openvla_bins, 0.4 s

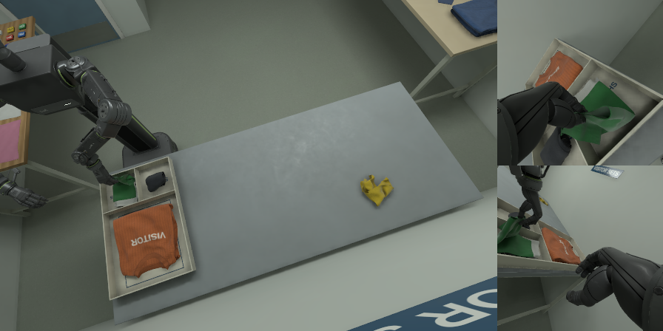R -980 162 1068, 40 48 78, 79 25 -56, 34, tips 13 16 105, 18 62 105, 3 63 105, -10 63 102, -23 65 92. L -714 68 1165, 14 16 98, -22 -96 19, 0, tips 8 -38 104, 18 -43 106, 3 -51 106, -10 -57 102, -23 -65 92. Base. Camera 1187, -7 -35 -93

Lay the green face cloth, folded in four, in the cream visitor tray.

128 128 128 128 128 128 107 128 128 128 128 128 128 128 128 128 128 128 128 128 128 128 136 154 133 145 126 123 0 128 128 128 128 128 128 128 128 128 128 128 128 128 128 128 128 128 128
